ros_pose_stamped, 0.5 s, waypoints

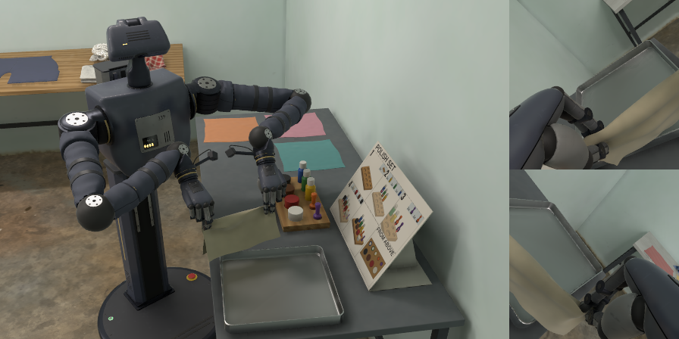R 434 -28 166, 16 -5 -99, 98 -11 17, 0, tips 11 40 123, 24 45 124, 5 53 123, -10 43 56, -22 42 51. L 486 163 164, 16 -5 -99, -90 41 -16, 0, tips 17 -35 124, 24 -49 125, 7 -48 126, -10 -43 56, -22 -42 51. Base. Camera 1492 -682 1070, -68 53 -50, 62 78 -1
right_pose: {position: {x: 0.4339, y: -0.0279, z: 0.1655}, orientation: {x: 0.743, y: 0.664, z: 0.046, w: 0.072}}
right_gripper: {position: 0.0000}
right_thumb: {thumb_x: 0.0113, thumb_y: 0.0402, thumb_z: 0.1225}
right_index: {index_x: 0.0238, index_y: 0.0454, index_z: 0.1241}
right_middle: {middle_x: 0.0050, middle_y: 0.0528, middle_z: 0.1232}
right_ring: {ring_x: -0.0097, ring_y: 0.0428, ring_z: 0.0562}
right_little: {little_x: -0.0219, little_y: 0.0416, little_z: 0.0508}
left_pose: {position: {x: 0.4863, y: 0.1634, z: 0.1637}, orientation: {x: -0.540, y: 0.837, z: -0.063, w: 0.054}}
left_gripper: {position: 0.0000}
left_thumb: {thumb_x: 0.0168, thumb_y: -0.0348, thumb_z: 0.1242}
left_index: {index_x: 0.0244, index_y: -0.0492, index_z: 0.1251}
left_middle: {middle_x: 0.0074, middle_y: -0.0477, middle_z: 0.1258}
left_ring: {ring_x: -0.0101, ring_y: -0.0430, ring_z: 0.0558}
left_little: {little_x: -0.0220, little_y: -0.0422, little_z: 0.0507}
base: {forward: 0.0000, left: 0.0000, turn_left: 0.000}

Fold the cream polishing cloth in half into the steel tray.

right_pose: {position: {x: 0.4304, y: -0.0270, z: 0.1673}, orientation: {x: 0.743, y: 0.664, z: 0.047, w: 0.073}}
right_thumb: {thumb_x: 0.0208, thumb_y: 0.0774, thumb_z: 0.1008}
right_index: {index_x: 0.0155, index_y: 0.0270, index_z: 0.1134}
right_middle: {middle_x: 0.0050, middle_y: 0.0366, middle_z: 0.1136}
right_ring: {ring_x: -0.0107, ring_y: 0.0425, ring_z: 0.0557}
right_little: {little_x: -0.0215, little_y: 0.0414, little_z: 0.0510}
left_pose: {position: {x: 0.4821, y: 0.1645, z: 0.1656}, orientation: {x: -0.540, y: 0.837, z: -0.064, w: 0.056}}
left_thumb: {thumb_x: 0.0168, thumb_y: -0.0534, thumb_z: 0.1178}
left_index: {index_x: 0.0213, index_y: -0.0405, index_z: 0.1213}
left_middle: {middle_x: 0.0050, middle_y: -0.0386, middle_z: 0.1204}
left_ring: {ring_x: -0.0102, ring_y: -0.0427, ring_z: 0.0558}
left_little: {little_x: -0.0214, little_y: -0.0413, little_z: 0.0513}
base: {forward: 0.0323, left: -0.0006, turn_left: -0.044}
